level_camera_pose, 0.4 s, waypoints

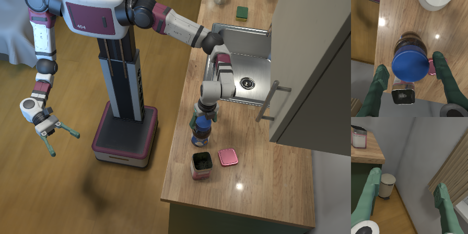R -385 1082 537, 73 15 -66, -66 -11 -75, 98. L 149 1085 649, 0 100 0, 94 0 35, 82. Camera 2162, 3 85 52, 100 -3 0
R404771384573515434434489425098 L537771412500600500594500535082

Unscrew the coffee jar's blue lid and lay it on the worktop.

R404770384573514433434489425098 L537773412500600500593500536031
